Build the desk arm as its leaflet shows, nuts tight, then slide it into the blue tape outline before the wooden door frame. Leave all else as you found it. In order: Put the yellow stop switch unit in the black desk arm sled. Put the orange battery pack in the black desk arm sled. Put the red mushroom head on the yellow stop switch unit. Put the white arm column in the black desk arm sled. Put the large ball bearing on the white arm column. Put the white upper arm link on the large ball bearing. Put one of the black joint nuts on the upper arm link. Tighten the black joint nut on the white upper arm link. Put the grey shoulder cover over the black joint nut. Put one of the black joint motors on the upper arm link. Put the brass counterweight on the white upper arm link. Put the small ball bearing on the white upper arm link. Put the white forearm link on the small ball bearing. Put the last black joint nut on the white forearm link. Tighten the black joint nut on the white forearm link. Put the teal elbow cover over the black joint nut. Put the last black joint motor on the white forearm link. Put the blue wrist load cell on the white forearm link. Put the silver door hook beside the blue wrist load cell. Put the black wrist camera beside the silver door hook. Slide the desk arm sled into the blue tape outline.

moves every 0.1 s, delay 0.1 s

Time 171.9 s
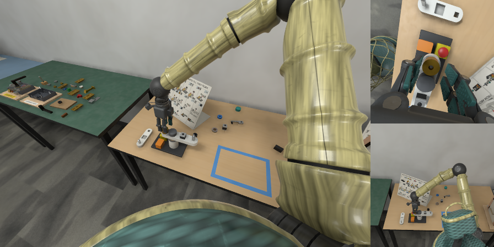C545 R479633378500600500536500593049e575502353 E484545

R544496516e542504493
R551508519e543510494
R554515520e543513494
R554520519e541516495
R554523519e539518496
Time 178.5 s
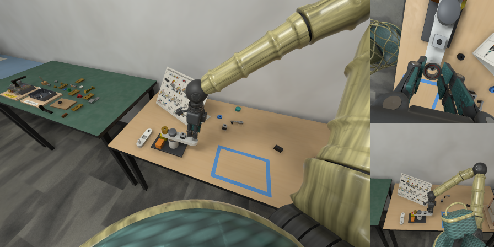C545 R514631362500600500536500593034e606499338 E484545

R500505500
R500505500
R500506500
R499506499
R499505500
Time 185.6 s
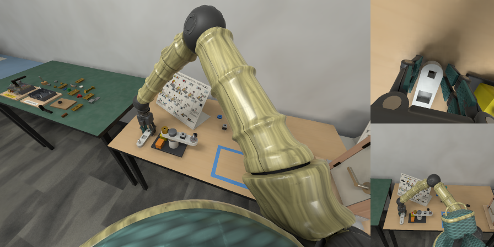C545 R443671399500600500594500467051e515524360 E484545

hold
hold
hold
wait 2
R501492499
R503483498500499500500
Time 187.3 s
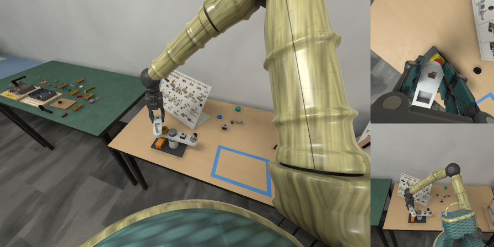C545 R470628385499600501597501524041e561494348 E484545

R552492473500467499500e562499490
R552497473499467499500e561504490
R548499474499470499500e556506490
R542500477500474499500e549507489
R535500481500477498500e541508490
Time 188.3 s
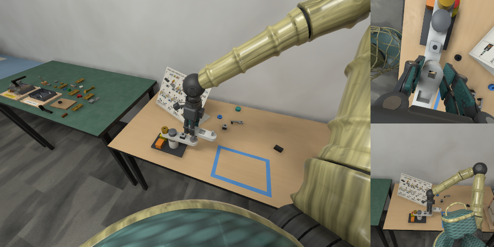C545 R512627363499600500538500593041e608499338 E484545

R501507499
hold
hold
R500499499
hold
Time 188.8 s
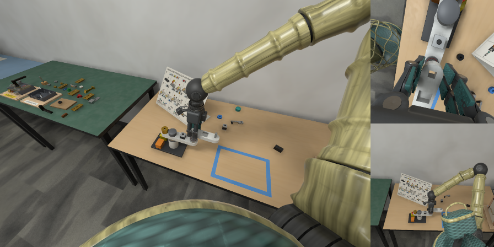C545 R514630362500600500535500594041e608500338 E484545

R499501500499499500500
R499503500
R499505500500499500500
R499506499
R499505499e498503504
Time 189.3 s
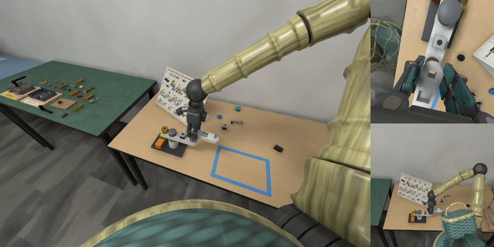C545 R513631362500600500534500594041e607501339 E484545

R500505500e499504504
R500505500e498503503
R500505500e497502502
R499505499e497502503
R499505499e497502503
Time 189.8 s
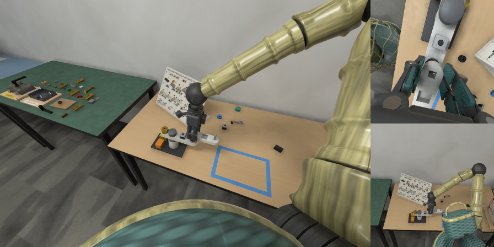C545 R513635362500600500534500594041e606502341 E484545

R500505500e497502503
R500505500e497502502
R499507500e497503504
R500506500e497503503
R500504500e497502502
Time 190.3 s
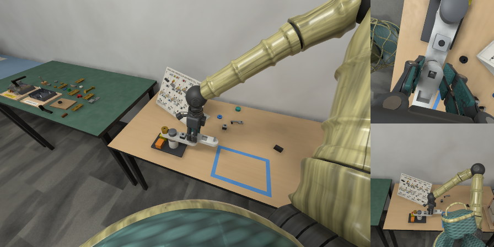C545 R513638362500600500534500594041e605503343 E484545

R500504500e497502502
R499504500e497502503
R499504500e498502503
Re499501501
hold
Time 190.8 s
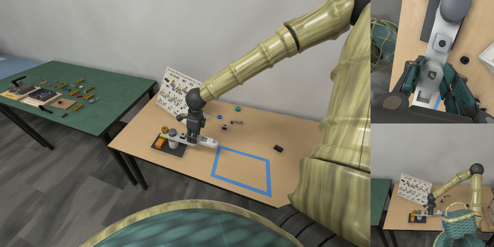C545 R513640362500600500534500594041e604504344 E484545

hold
hold
R499500500
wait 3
R499500500500500500514
R499500500500500500511
hold
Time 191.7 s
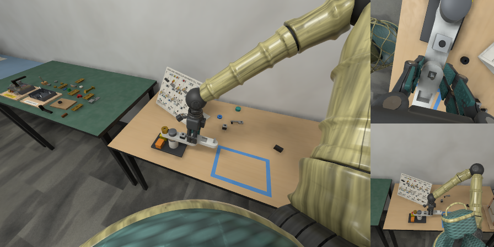C545 R513640362500600500534500594056e604504344 E484545

hold
hold
hold
R500493500
R500485500
R501476504500498500500
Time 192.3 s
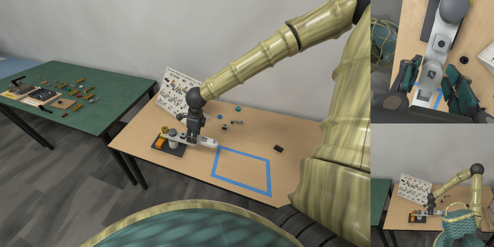C545 R513637362500600500534501594052e605503342 E484545

R502470511500496499500e514495488
R503476523500493499500e514503494
R505489534500489500500e510511502
R506510538500488500500e504518512
R505526537500488500500e497522519
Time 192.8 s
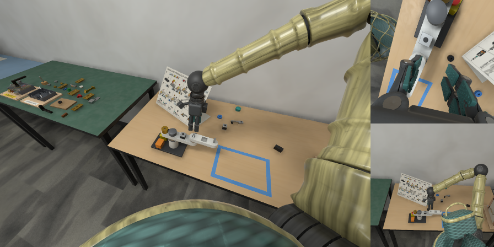C545 R516629376500600499519501598052e611506341 E484545

R504537533500489500500e492525522
R504542529501491500500e490526523
R504545524501492500500e490526522
R503544519501494500500e489525520
R502539512501496500500e489521516
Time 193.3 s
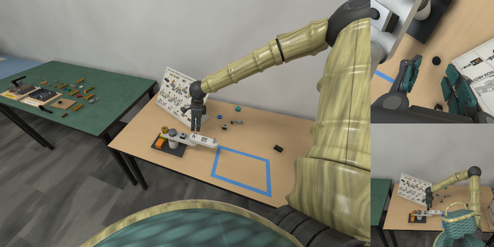C545 R518652391500600499502501600052e606520353 E484545

R501532507501497500500e490517513
R500523503e493512509
R500515500e495507506
R499507499e497504503
hold
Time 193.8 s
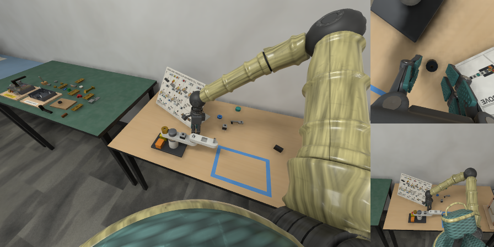C545 R518663393500600499500501600052e602526358 E484545

R500500499
hold
R500500500
hold
R500504500
R500511499
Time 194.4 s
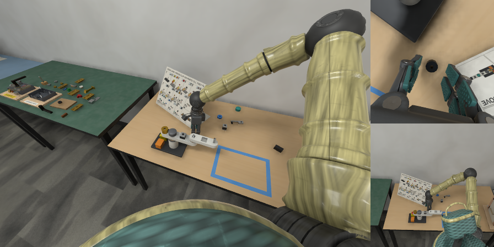C545 R518663393500600500500500600052e602526358 E484545

R501516499
R500517500
R500512500501500500486
R500505500
R500500500500500500472
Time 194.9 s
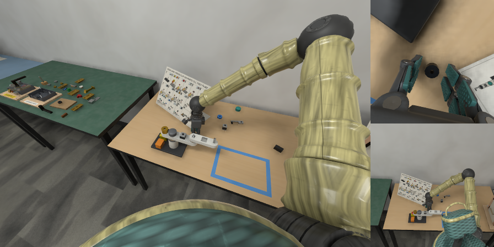C545 R519671392500600500500500600040e599529360 E484545

hold
R500500500
hold
R499500500501500500491
hold
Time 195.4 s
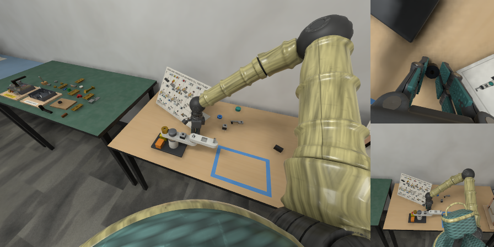C545 R519671393500600500500500600027e599529360 E484545

hold
R500493499e507499497
R500483499
R501471498
R502460496500499500500e515481484
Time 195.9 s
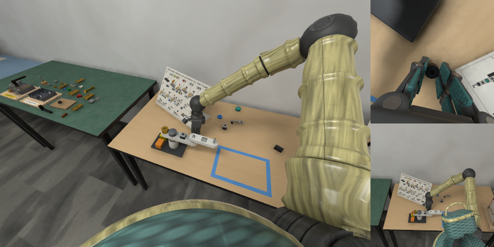C545 R519666392500600501500499600027e602526357 E484545

R506451490499498500500e524478477
R512446483499496500500e530476471
R516448473500492499500e534478468
R515454466500488499500e534483468
R508463466499480499500e527489474
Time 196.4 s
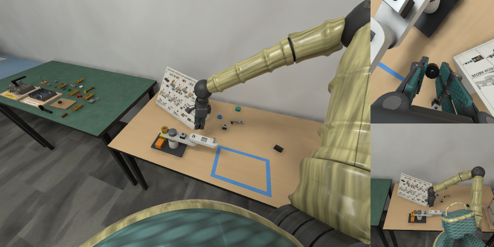C545 R524639383500600501490499600027e619514342 E484545

R500472470499472499500e518495483
R495482477499468499500e510500492
R492489483499466499500e505502498
R491493486500467499500e501504501
R490494487500467500500e500504502
